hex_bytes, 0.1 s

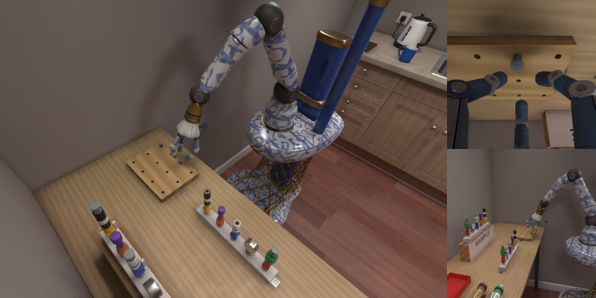R -122 694 651, -28 92 -28, 30 -20 -93, 42, tips 0 -29 147, 25 14 147, -25 15 147. Base. Camera 1587, 5 71 70, 100 -7 0

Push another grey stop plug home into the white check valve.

80C7E282B800800800B42800800800800800800800800800800800800
